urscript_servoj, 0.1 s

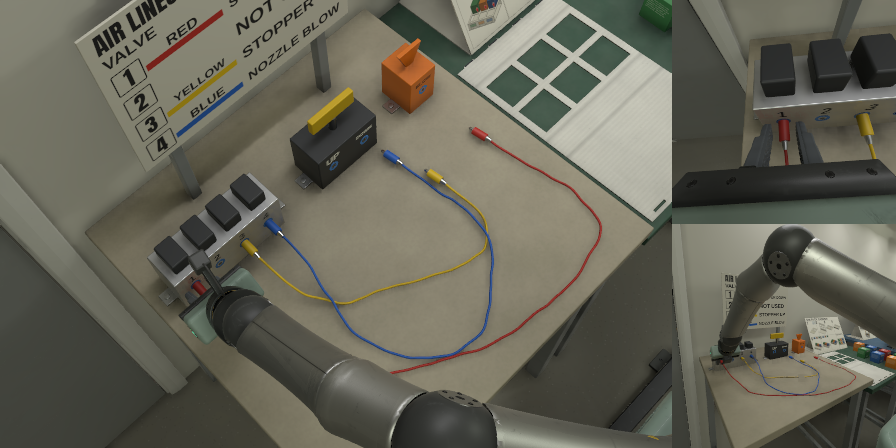R joints 45 57 -33 84 30 5 7, 276 -705 894, -2 -70 -71, -100 3 0, 29. Torso joints 532. Base. Camera 403 -187 2026, -27 -35 -89, -70 71 -7
servoj([0.7898, 0.9963, -0.5788, 1.4734, 0.5279, 0.0885, 0.1275])
rq_move(189)
set_torso([0.532])
set_base([0.000, 0.000, 0.0000])

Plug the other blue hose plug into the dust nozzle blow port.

servoj([0.7812, 0.9812, -0.5808, 1.4945, 0.5265, 0.0830, 0.1264])
